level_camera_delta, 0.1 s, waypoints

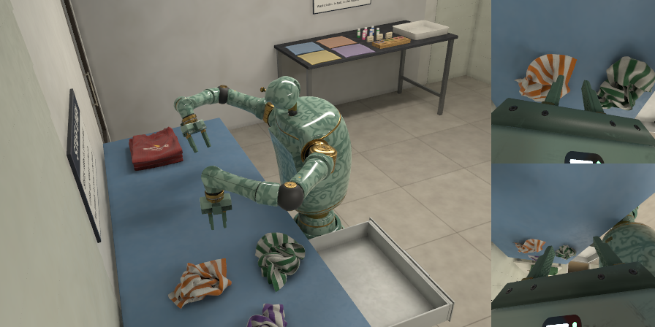R -287 932 1731, 33 83 -45, 63 16 76, 74. L -196 1014 1259, -2 100 -6, 99 3 16, 35. Base. Camera 1986, -5 51 86, 100 9 0

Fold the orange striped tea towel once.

R498504502495510491500 L498517495501481500500 B500500500
